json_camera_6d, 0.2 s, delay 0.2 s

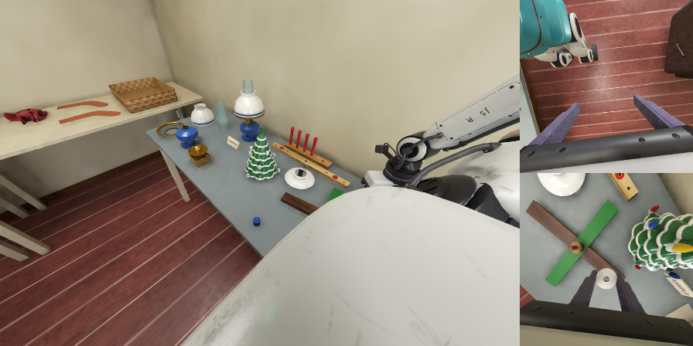R 355 130 565, 0 73 68, 100 3 -3, 45. L -373 273 67, 0 73 68, -70 49 -52, 128. Base. Head -46 43. Camera 606, 0 -73 -68
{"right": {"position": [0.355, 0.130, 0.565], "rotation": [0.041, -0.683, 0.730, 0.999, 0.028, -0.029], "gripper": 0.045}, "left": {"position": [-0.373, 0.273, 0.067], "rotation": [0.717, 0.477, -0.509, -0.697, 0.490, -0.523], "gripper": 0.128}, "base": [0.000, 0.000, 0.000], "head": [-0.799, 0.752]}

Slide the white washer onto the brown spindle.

{"right": {"position": [0.344, 0.125, 0.566], "rotation": [0.041, -0.683, 0.729, 0.999, 0.029, -0.029], "gripper": 0.035}, "left": {"position": [-0.373, 0.273, 0.067], "rotation": [0.717, 0.477, -0.509, -0.697, 0.489, -0.524], "gripper": 0.128}, "base": [-0.001, 0.000, 0.000], "head": [-0.799, 0.752]}
